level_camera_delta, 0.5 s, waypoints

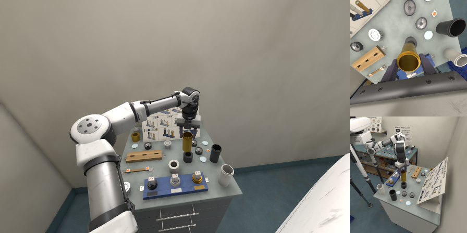R 66 404 476, 0 100 1, 98 0 -21, 56. Base. Camera 1486, 0 51 86, 100 0 0

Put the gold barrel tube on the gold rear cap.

R530490410499417500490 B500501500
